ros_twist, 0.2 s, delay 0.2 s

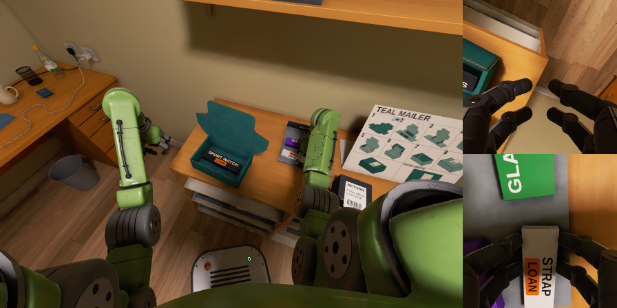R 492 -406 786, 0 0 -100, -83 56 0, 35, tips 18 -25 146, 18 26 146, -18 25 146, -18 -26 146. L 533 209 934, 17 -2 -98, 11 99 0, 17, tips 18 16 147, 18 -16 146, -18 -16 147, -18 16 146. Base. Camera 104 -11 1469, 56 -8 -83, -15 -99 0

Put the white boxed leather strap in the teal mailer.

right_twist: {linear: {x: -0.020, y: 0.031, z: 0.189}, angular: {x: -0.09, y: 0.01, z: 0.04}}
right_gripper: {position: 0.020}
right_thumb: {thumb_x: 0.000, thumb_y: 0.000, thumb_z: 0.000}
right_index: {index_x: 0.000, index_y: 0.000, index_z: 0.000}
right_middle: {middle_x: 0.000, middle_y: 0.000, middle_z: 0.000}
right_ring: {ring_x: 0.000, ring_y: 0.000, ring_z: 0.000}
left_twist: {linear: {x: 0.000, y: 0.000, z: 0.000}, angular: {x: 0.00, y: 0.00, z: 0.00}}
left_gripper: {position: 0.017}
left_thumb: {thumb_x: 0.000, thumb_y: 0.000, thumb_z: 0.000}
left_index: {index_x: 0.000, index_y: 0.000, index_z: 0.000}
left_middle: {middle_x: 0.000, middle_y: 0.000, middle_z: 0.000}
left_ring: {ring_x: 0.000, ring_y: 0.000, ring_z: 0.000}
cmd_vel: {linear: {x: 0.000, y: 0.000}, angular: {z: 0.00}}
